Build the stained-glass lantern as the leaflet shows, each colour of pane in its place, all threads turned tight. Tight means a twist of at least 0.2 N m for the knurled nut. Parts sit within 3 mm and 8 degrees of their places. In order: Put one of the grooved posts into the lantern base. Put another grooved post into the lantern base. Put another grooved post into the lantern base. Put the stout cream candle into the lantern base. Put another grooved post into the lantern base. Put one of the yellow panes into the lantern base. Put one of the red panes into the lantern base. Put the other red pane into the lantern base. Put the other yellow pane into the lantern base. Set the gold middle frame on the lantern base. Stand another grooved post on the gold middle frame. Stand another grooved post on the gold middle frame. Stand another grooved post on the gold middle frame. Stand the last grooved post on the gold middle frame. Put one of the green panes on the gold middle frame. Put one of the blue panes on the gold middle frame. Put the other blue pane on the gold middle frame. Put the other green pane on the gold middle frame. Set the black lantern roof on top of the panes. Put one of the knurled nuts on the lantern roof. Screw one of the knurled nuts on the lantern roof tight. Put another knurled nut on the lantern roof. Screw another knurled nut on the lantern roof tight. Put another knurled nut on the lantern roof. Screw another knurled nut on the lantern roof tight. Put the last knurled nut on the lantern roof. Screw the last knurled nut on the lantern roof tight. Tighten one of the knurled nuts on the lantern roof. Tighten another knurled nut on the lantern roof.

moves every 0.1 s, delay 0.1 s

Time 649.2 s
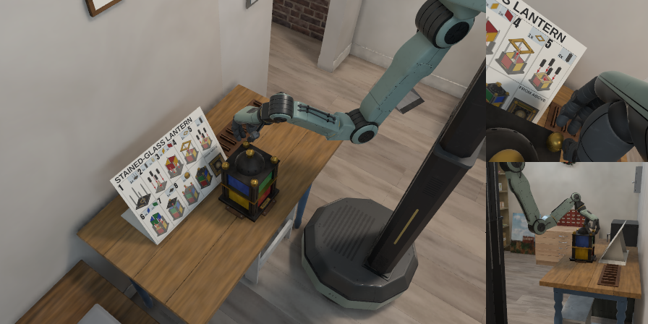C553 R505761481499600500430499571022t512539644i532579650m508581652r487549577e602746483

Rt510487504m500501499r500499502
Rt502502502m500499499
Rt499508500
Rt497509499
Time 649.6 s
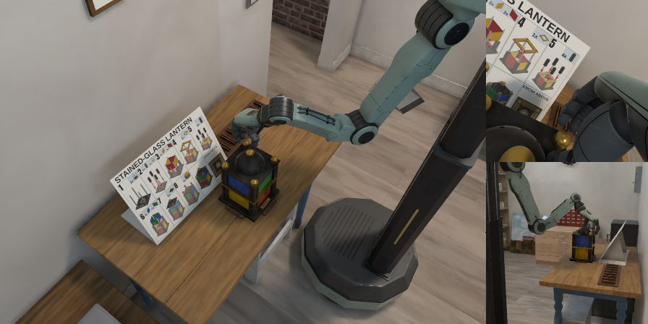C553 R505762480499600500430499571039t522524649i530581650m508582651r487548580e602746483

hold
Rm501499499
Rt500501501
R501502498500500499500m500499499
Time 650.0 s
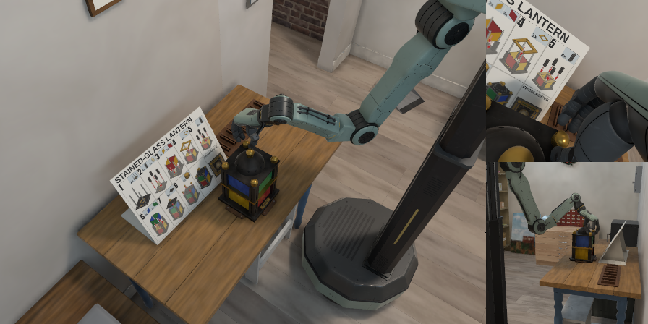C553 R505762480499600500430499571032t519531648i530581650m508581650r487548580e602746483

R502504495500500498500
R501504495
R501504496500499499500
hold
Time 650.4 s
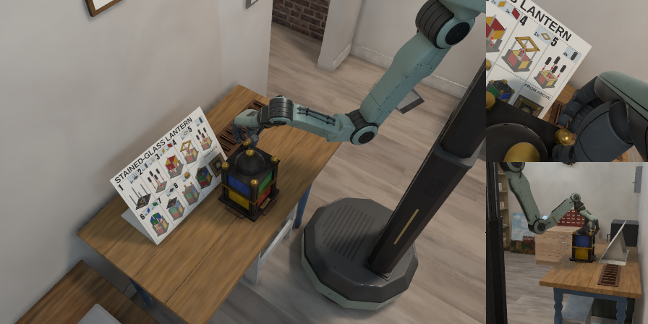C553 R505762478501600500430500571028t518534648i530581650m508581650r487548580e602745482

R500504499500498499500t502496501
R500504499500485499500
R500504499500470500500t502495501
R501504500499463500500t502494501
